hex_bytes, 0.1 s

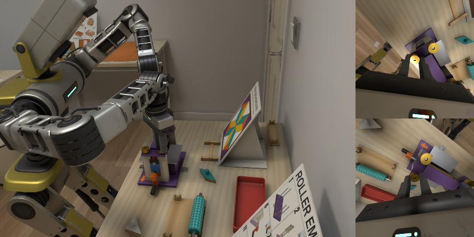R -94 511 747, 0 100 0, -51 0 86, 24. L -118 512 894, 0 100 0, 52 0 -85, 24. Base. Camera 1456, -4 49 87, 100 8 0

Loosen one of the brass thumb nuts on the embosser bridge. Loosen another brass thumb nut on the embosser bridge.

7FE8047FF8017FD819FFF800800800800800820FFF800800800
